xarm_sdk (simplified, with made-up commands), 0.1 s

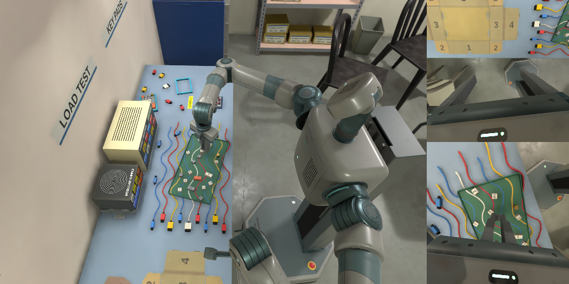R 493 -249 60, 0 1 -100, -71 70 0, 16. L 429 337 273, 0 0 -100, 0 -100 0, 128. Base. Camera 512 476 1119, -5 -58 -81, -100 10 -1
right.set_servo_cartesian([493.1, -249.5, 59.9, 179.9, 0.3, -134.8])
right.set_gripper_position(107)
left.set_servo_cartesian([429.4, 336.7, 272.8, 180.0, 0.1, 0.1])
left.set_gripper_position(850)
base.move(0.0, 0.0, 0.0)

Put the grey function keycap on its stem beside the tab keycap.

right.set_servo_cartesian([488.5, -316.2, 60.1, 179.9, 0.3, -128.8])
right.set_gripper_position(86)
left.set_servo_cartesian([429.5, 336.1, 273.0, 180.1, 0.2, 0.1])
